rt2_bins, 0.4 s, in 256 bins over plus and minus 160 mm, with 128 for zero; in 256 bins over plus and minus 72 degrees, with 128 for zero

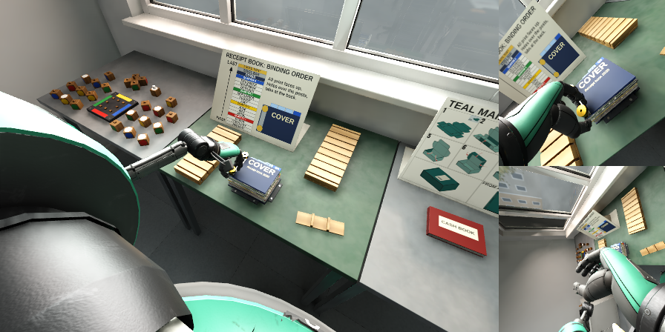R 424 -122 1337, -29 92 26, 70 38 -60, 19, tips 15 30 124, 24 64 125, 6 64 125, -10 40 66, -22 39 59. L 436 344 839, -1 0 -100, -99 16 1, 32, tips 15 -23 124, 23 -70 125, 6 -70 125, -10 -40 66, -22 -39 60. Base. Head 32 50. Camera 71 41 1442, 53 34 -78, 53 -85 -1

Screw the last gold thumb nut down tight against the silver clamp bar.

0 128 128 128 128 128 128 205 128 128 128 128 128 128 128 128 128 128 128 128 128 128 128 130 125 130 128 128 209 172 128 128 128 128 128 128 128 128 128 128 128 128 128 128 128 128 128 128 128 128
